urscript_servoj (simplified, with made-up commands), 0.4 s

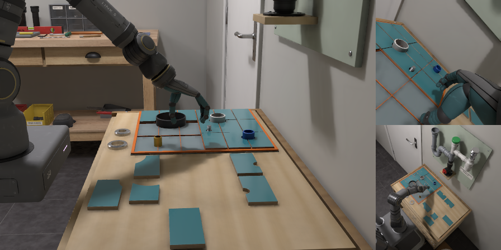R joints -52 16 -33 123 -38 7 59, 488 138 88, 6 3 -100, 100 0 6, 60, tips 13 3 104, 18 75 105, 3 76 105. Torso joints 482. Base. Camera 432 -878 406, 5 95 -31, 100 -6 0
servoj([-0.9005, 0.2778, -0.5749, 2.1397, -0.6563, 0.1257, 1.0316])
rq_move(65)
set_thumb([0.013, 0.003, 0.104])
set_index([0.018, 0.075, 0.105])
set_middle([0.003, 0.076, 0.105])
set_torso([0.482])
set_base([0.000, 0.000, 0.0000])

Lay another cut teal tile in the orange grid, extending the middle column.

servoj([-0.0620, 0.1632, 0.0110, 2.2255, -0.4137, 0.0778, 0.4782])
rq_move(66)
set_thumb([0.013, 0.002, 0.104])
set_index([0.018, 0.074, 0.105])
set_middle([0.003, 0.075, 0.104])
set_base([0.000, 0.000, -0.0001])
